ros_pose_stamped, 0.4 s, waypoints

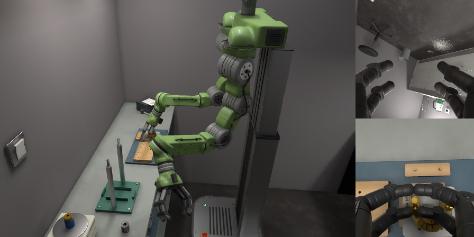R 531 -96 840, 44 0 -90, 0 -100 0, 0, tips 18 -8 130, 18 6 129, -18 10 131, -18 -10 131. L 285 611 956, -30 70 -65, -78 -57 -26, 66, tips 18 41 147, 18 -41 147, -18 -41 147, -18 41 147. Base. Camera 228 1288 1711, 7 -87 -48, -100 -9 1
right_pose: {position: {x: 0.5306, y: -0.0955, z: 0.8398}, orientation: {x: -0.974, y: 0.002, z: -0.226, w: 0.000}}
right_gripper: {position: 0.0000}
right_thumb: {thumb_x: 0.0184, thumb_y: -0.0076, thumb_z: 0.1298}
right_index: {index_x: 0.0184, index_y: 0.0059, index_z: 0.1295}
right_middle: {middle_x: -0.0184, middle_y: 0.0105, middle_z: 0.1309}
right_ring: {ring_x: -0.0184, ring_y: -0.0103, ring_z: 0.1309}
left_pose: {position: {x: 0.2848, y: 0.6110, z: 0.9562}, orientation: {x: -0.831, y: 0.363, z: 0.305, w: 0.291}}
left_gripper: {position: 0.0659}
left_thumb: {thumb_x: 0.0184, thumb_y: 0.0411, thumb_z: 0.1470}
left_index: {index_x: 0.0184, index_y: -0.0408, index_z: 0.1468}
left_middle: {middle_x: -0.0184, middle_y: -0.0408, middle_z: 0.1468}
left_ring: {ring_x: -0.0184, ring_y: 0.0408, ring_z: 0.1468}
base: {forward: 0.0000, left: 0.0000, turn_left: 0.000}

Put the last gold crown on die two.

right_gripper: {position: 0.0176}
right_thumb: {thumb_x: 0.0184, thumb_y: -0.0171, thumb_z: 0.1309}
right_index: {index_x: 0.0184, index_y: 0.0173, index_z: 0.1305}
right_middle: {middle_x: -0.0184, middle_y: 0.0174, middle_z: 0.1304}
right_ring: {ring_x: -0.0184, ring_y: -0.0177, ring_z: 0.1304}
left_pose: {position: {x: 0.2847, y: 0.6109, z: 0.9563}, orientation: {x: -0.831, y: 0.363, z: 0.305, w: 0.291}}
left_gripper: {position: 0.0662}
left_thumb: {thumb_x: 0.0184, thumb_y: 0.0413, thumb_z: 0.1470}
left_index: {index_x: 0.0184, index_y: -0.0406, index_z: 0.1469}
left_middle: {middle_x: -0.0184, middle_y: -0.0406, middle_z: 0.1469}
left_ring: {ring_x: -0.0184, ring_y: 0.0406, ring_z: 0.1469}
base: {forward: 0.0001, left: 0.0001, turn_left: 0.000}
